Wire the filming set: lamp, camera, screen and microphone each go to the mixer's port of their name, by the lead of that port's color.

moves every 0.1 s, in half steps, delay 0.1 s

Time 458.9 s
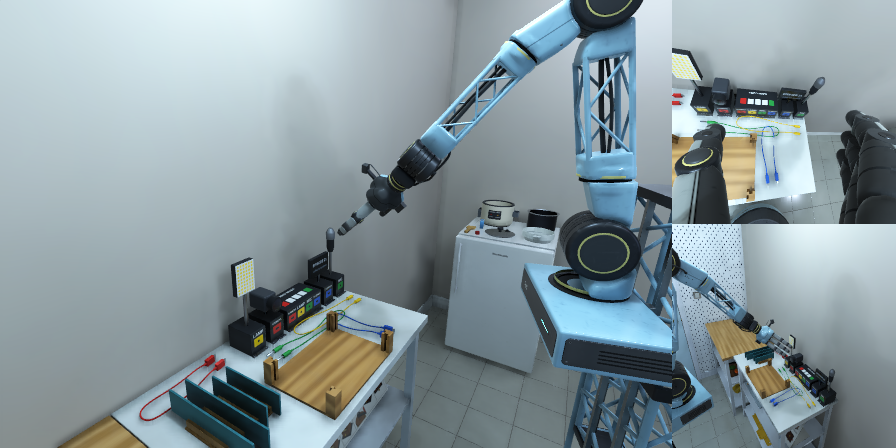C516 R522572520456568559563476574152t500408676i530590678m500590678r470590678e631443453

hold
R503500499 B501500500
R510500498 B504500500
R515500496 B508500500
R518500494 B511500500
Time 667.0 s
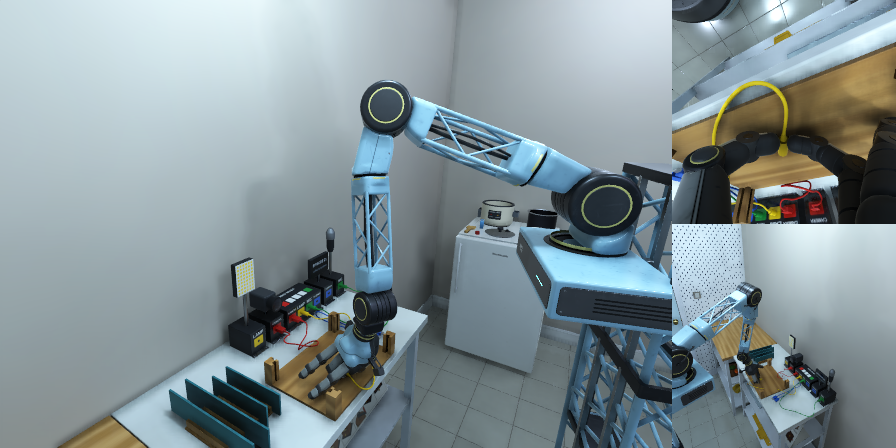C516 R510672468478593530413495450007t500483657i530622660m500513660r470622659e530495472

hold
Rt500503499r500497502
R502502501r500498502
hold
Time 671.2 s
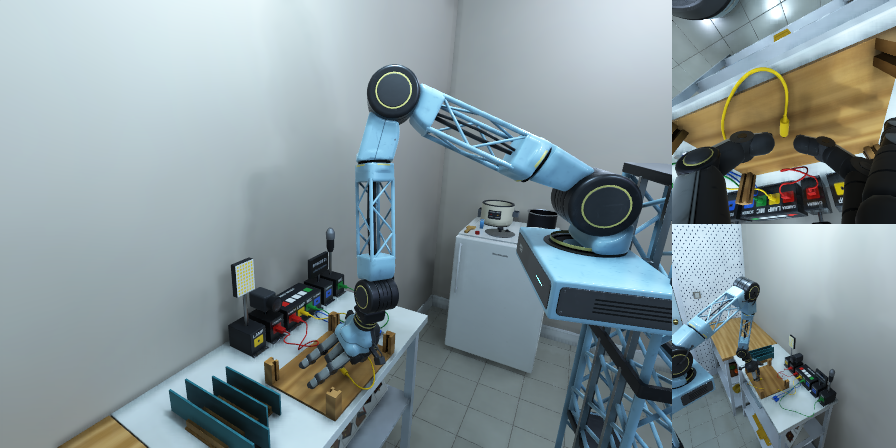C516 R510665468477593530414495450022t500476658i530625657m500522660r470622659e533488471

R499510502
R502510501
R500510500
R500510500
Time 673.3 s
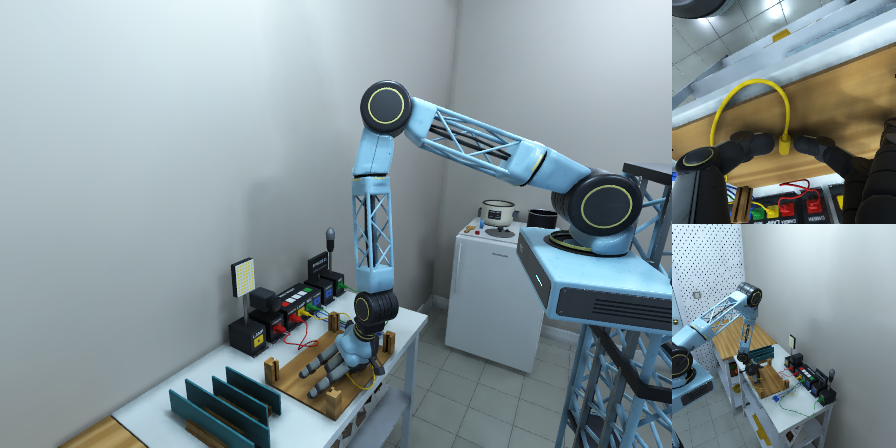C516 R510672468476593530414494449022t500477657i530625657m500522660r470622659e530495473

hold
Rt500503500m500497500r500502498
R501502503t500504500m500495500
hold
R499502502t500504500m500495500r500503497
Rm500495500
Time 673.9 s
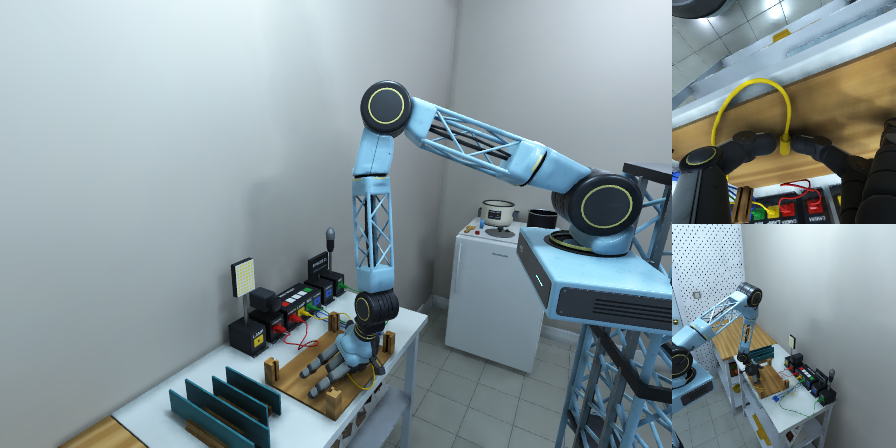C516 R510673469476593530414494449014t500480657i530625657m500517660r470621660e530495473

R498502499t500503501m500501500
Rt500503500m500502500
Rt500504500
Rt500504500
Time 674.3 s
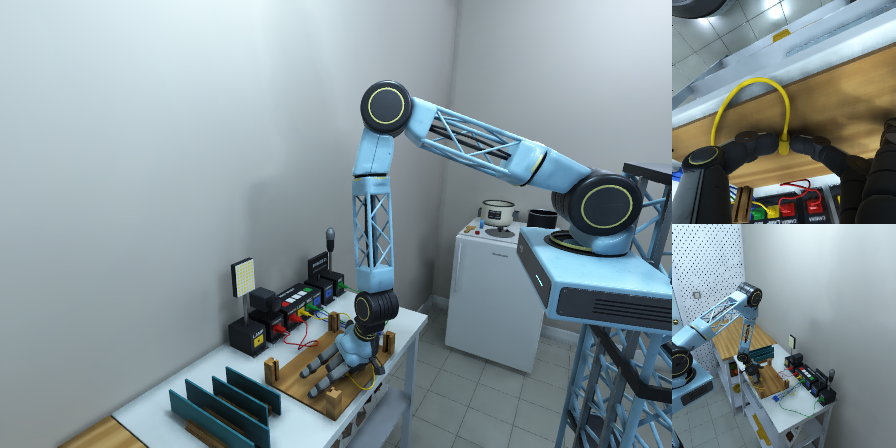C516 R510673469476593530414495449012t500482658i530625657m500517660r470621660e530495473

Rt500504500
Rt500504500
hold
Rt500501499i500498501m500494498r500503497
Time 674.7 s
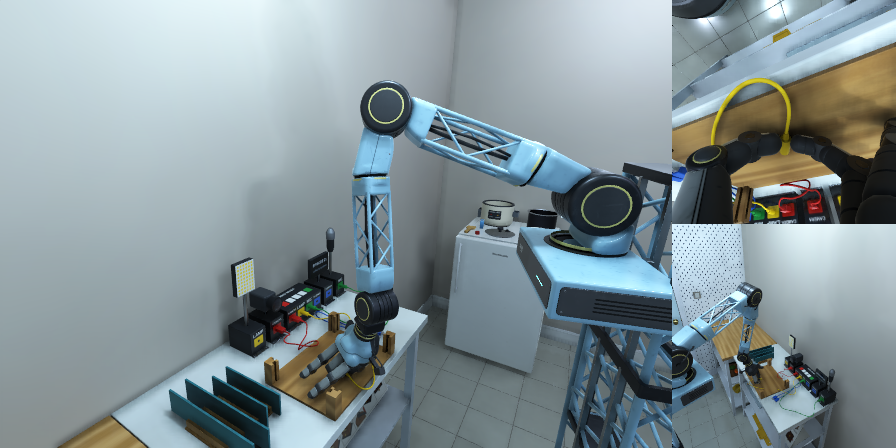C516 R510673469476593530414495449009t500486657i530625657m500518660r470621660e530495473

Rt500505497i500495504m500487494r500499500
Rt500509494i500493506m500481489r500495504
Ri500492506m500484490r500493505
Rt500511494i500492506m500483491r500495504
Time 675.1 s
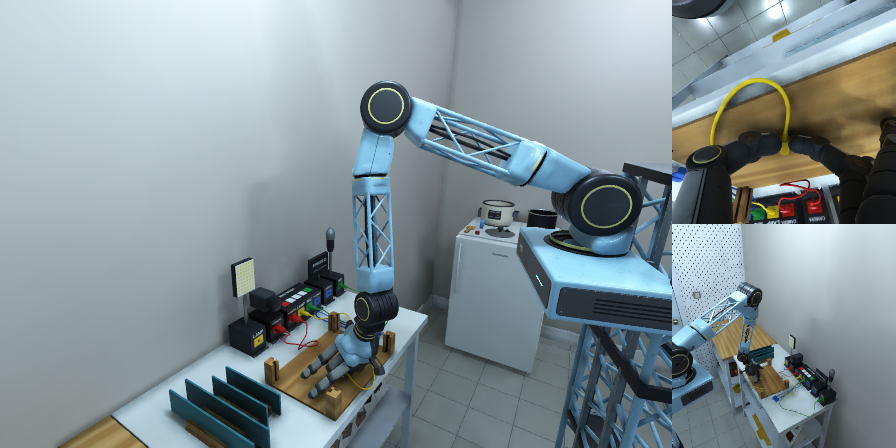C516 R510673468476593529414494449007t500485657i530621660m500515659r470613667e530495473

Ri500492506r500497502
R501498503t500515491i500492506m500476485
R501488503t500520486m500469477
R502476501i500492506m500468477r500497502
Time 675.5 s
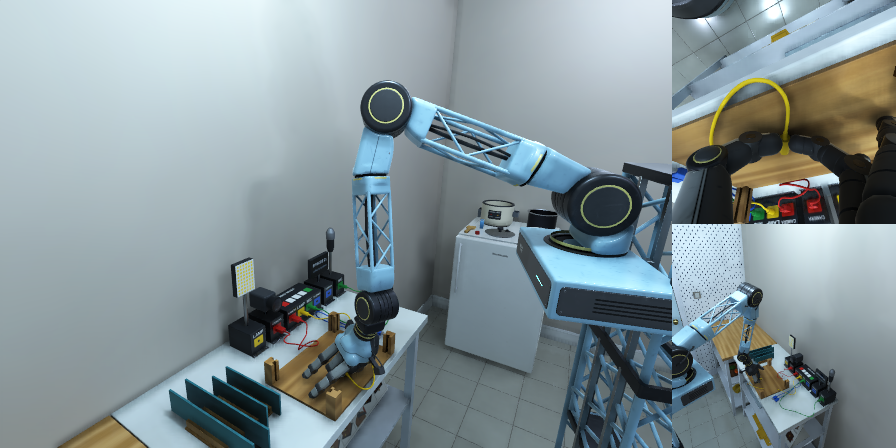C516 R510672469476593529414493449006t500486658i530618663m500515660r470609669e530495474

R500464500503498499500t500520486i500492505r500495503
R500452500500496500500t500517488i500492505m500472481r500494504
R499438502500492500500t500514491i500492505m500477486r500493504e530438496
R493430506500488500500t500511493i500492505m500482489r500494503e537430496
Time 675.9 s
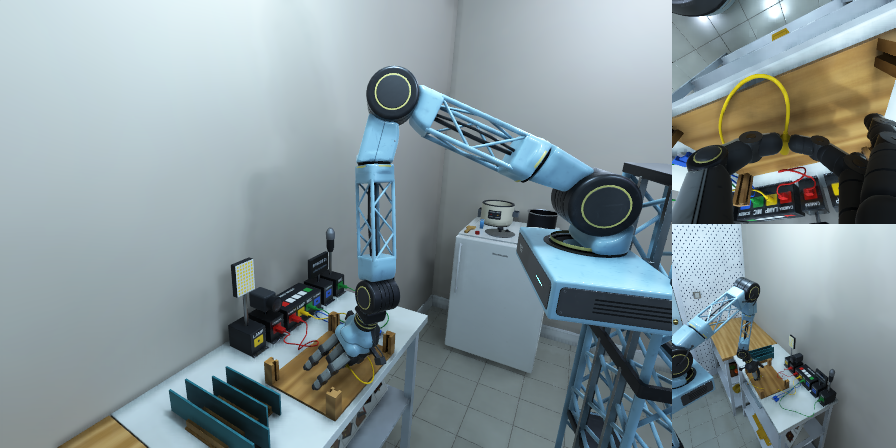C516 R510664469475593529415494447006t500486658i530608669m500515660r470605672e533488472

R476432516498486499500i500492505m500482490r500498501
R456442527498486499500t500513492i500491504m500479487r500499500
R438456539497484501500t500515490i500493503m500475484r500499500
R426470545497482501500t500517488i500495502m500472481r500499500e515480504
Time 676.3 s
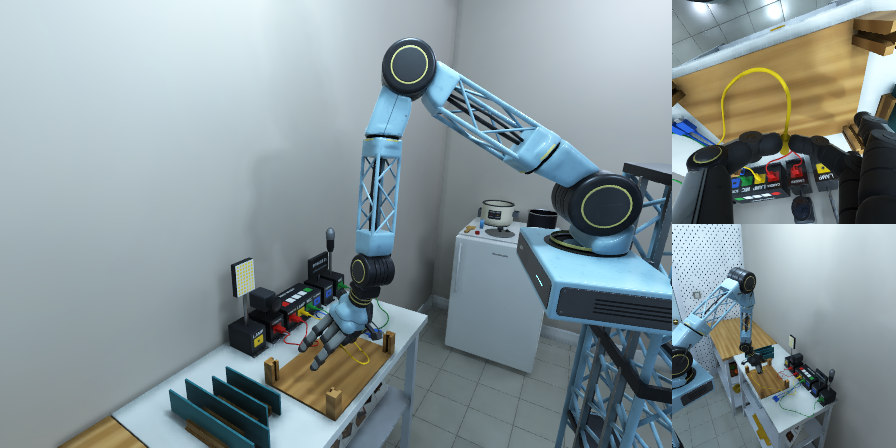C516 R503650472472593525421493439006t500486658i530597675m500515660r470600674e541474471

R420484550497482501500t500519487m500470479r500498501e505496509
R415492551499482502500t500521485m500467476r500497501e496508509
R414498553499482502500e492516509
R417500551499482502500t500519486m500469478r500497501e489522511
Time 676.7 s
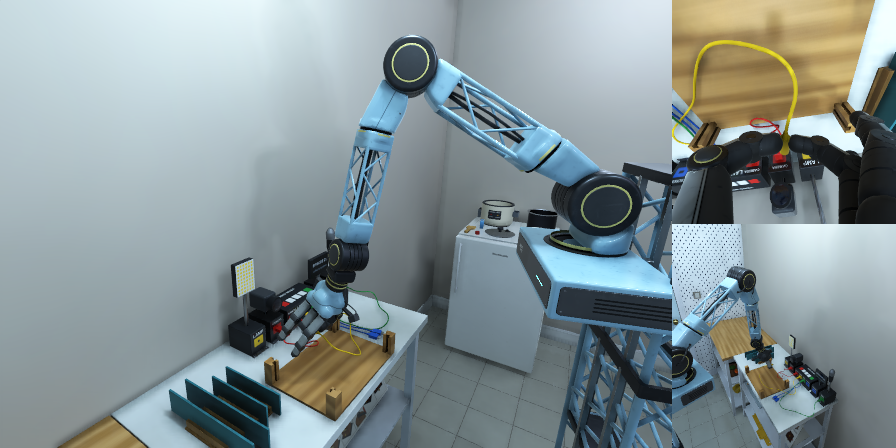C516 R484647484469593519432492428006t500486658i530594676m500515660r470596676e542473471

R417502551498482504500t500521485m500467475r500498501e486526512
R418506550498484504500e482532512
R423516548501486503500e478542515
R433526539501490503500e479546519
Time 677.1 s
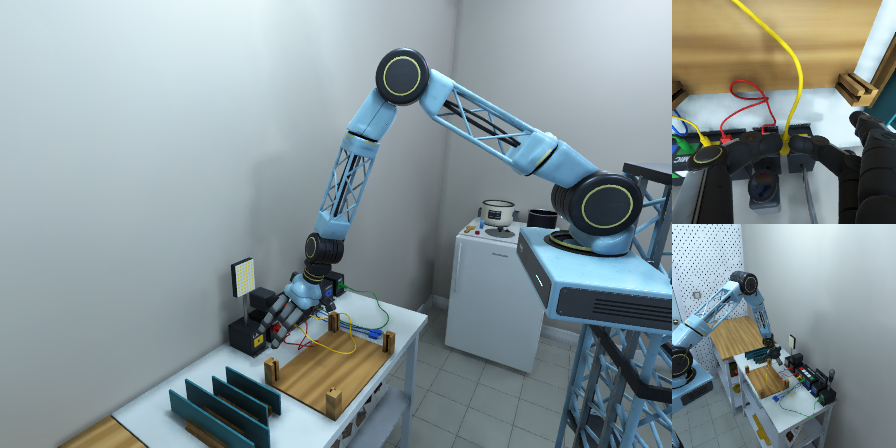C516 R466649494465593515441491420006t500486658i530594676m500515660r470595677e537479472

R453538528499492502500e481550529
R471538516e486542533
R488522508e495524526
R497506501501500503500m500468476e502506516
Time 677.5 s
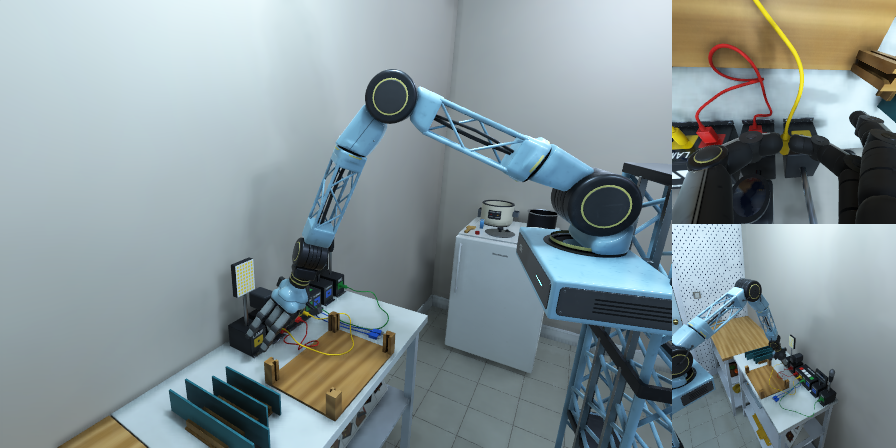C516 R459656498465593513444490418006t500486658i530594676m500515660r470595677e534488475

Rt500518488i500497501m500472481r500497501e503500512
Rt500514490i500493503m500476485r500494502
Rt500511493m500481489
Rt500510493i500498501m500483490r500498501
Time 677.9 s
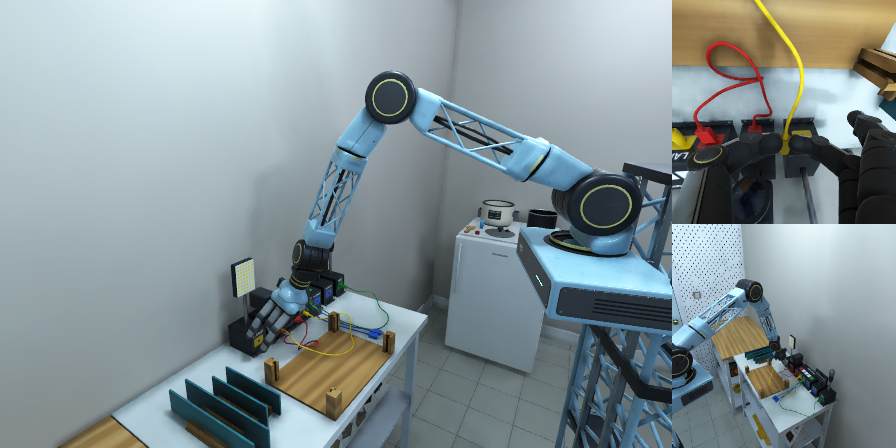C516 R459656498464592513444490418006t500486658i530589678m500515660r470590678e534488477

Ri500503499r500502499
R498504495
R487516484498500499500i500504498r500503499
R481526474
